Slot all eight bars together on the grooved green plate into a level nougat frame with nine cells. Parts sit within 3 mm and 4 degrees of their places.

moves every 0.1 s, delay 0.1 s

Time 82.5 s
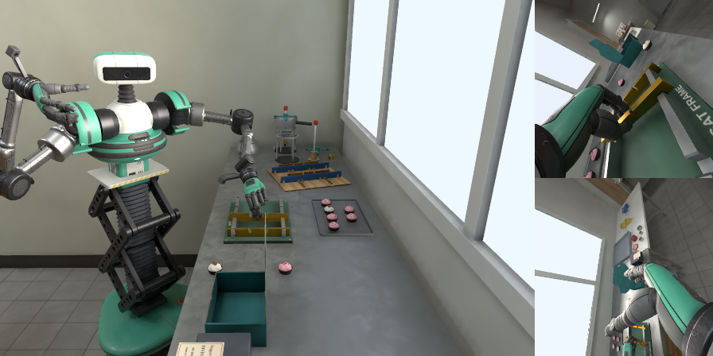C520 R372537518600503507505540408096t515488623i521606624m504606625r487607622l472604602e295606545 L490649570535587465503536593005t515465624i524446625m507445625r490457556l478458551e472591691

L500502502501499500500
L500502502504499500500
L500502501508500500500
L500502499511500499500
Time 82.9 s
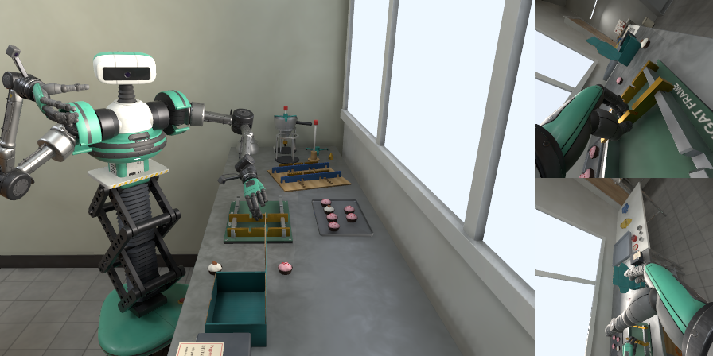C520 R372537518600503507505540408096t515488623i521606624m504606625r487607622l472604602e295606545 L490650571535589470503531595005t515465624i524445625m507444625r490457556l478458551e473589689

L500503498512499499500
L500502498511499500500
L500502498509500500500
L500502499
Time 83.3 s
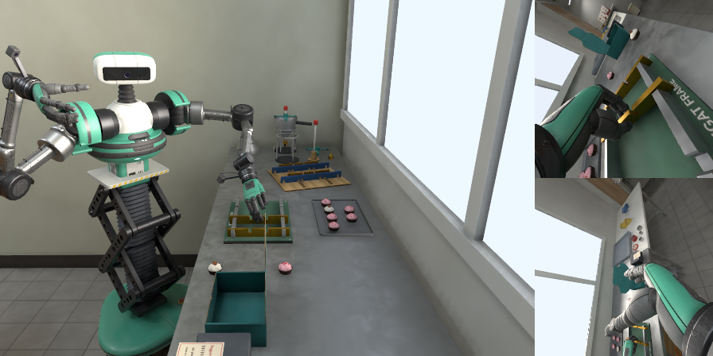C520 R372537518600503507505540408096t515488623i521606624m504606625r487607622l472604602e295606545 L490651570536592484502517599005t515465624i524445625m507444625r490457556l478458551e473584683

L500503500
hold
hold
hold
Lt501486495i499506498
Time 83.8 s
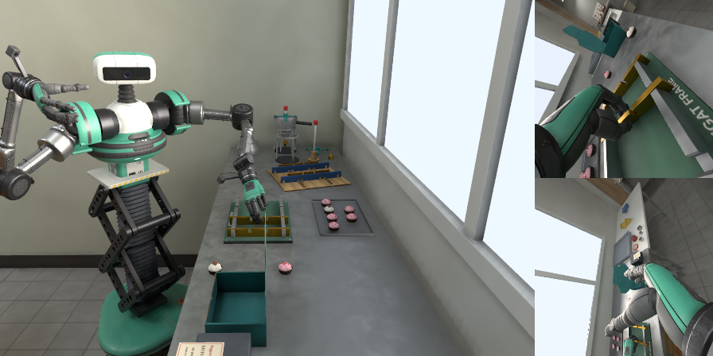C520 R372537518600503507505540408096t515488623i521606624m504606625r487607622l472604602e295606545 L490652570536592486502514599008t515466624i524444625m507443625r490457556l478458551e473583681

Lt500494498i499502499m500503499
Lt500501500i500499500m500499500
Lt500501500i500499500
Lt500501500i500498500m500498500
Lt500502500i500498500m500498500
Lt500504500i500496500m500496500
hold
Lt500501500i500496500m500497500r500502504l500501504
Lr500501503l500501503
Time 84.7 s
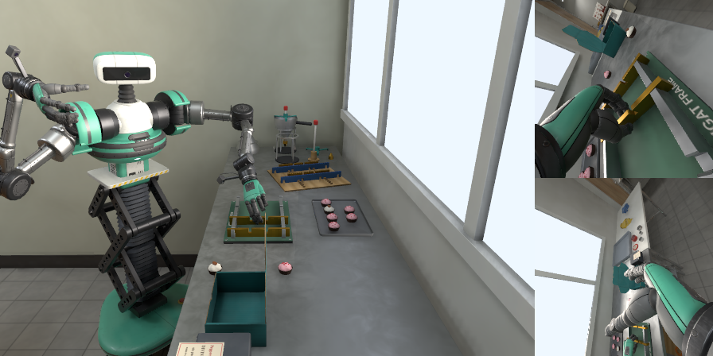C520 R372537518600503507505540408096t515488623i521606624m504606625r487607622l472604602e295606545 L490652570536592486502514599016t514470624i524440625m507439625r490457556l478458551e473583681

Li500498500r500502507l501502506
Lm499499500r500501504l500501503
Ll500500503
Lr500500502l500500502
